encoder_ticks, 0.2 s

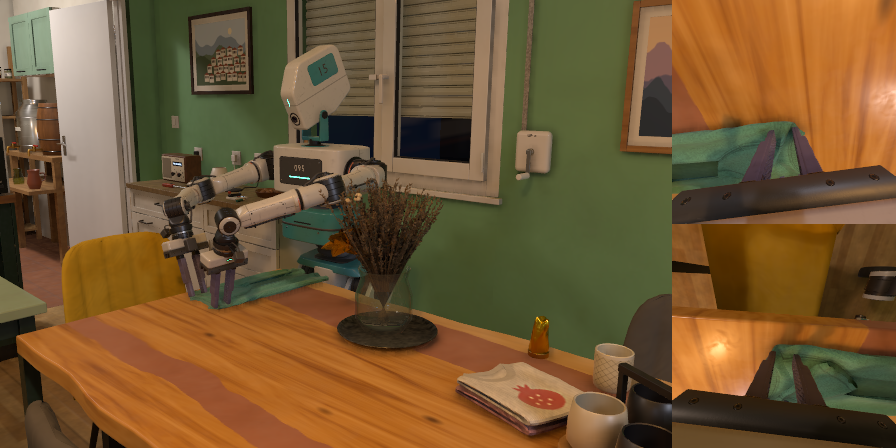R joints 76 12 -79 56 -91 79 -42, 572 -18 778, -4 30 -95, -99 10 7, 31. L joints 90 19 -108 52 -61 72 -68, 584 112 778, -9 -29 -95, 99 -10 -7, 31. Torso joints 278. Base. Camera 1609 1464 1342, -73 -65 -20, -66 75 0
2916,2186,1151,2690,1011,2947,1570,31,3071,2260,816,2638,1358,2869,1271,31,278,0,0,2048

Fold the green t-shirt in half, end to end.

2913,2184,1149,2687,1010,2945,1568,31,3065,2257,816,2630,1357,2868,1267,31,277,0,0,2048
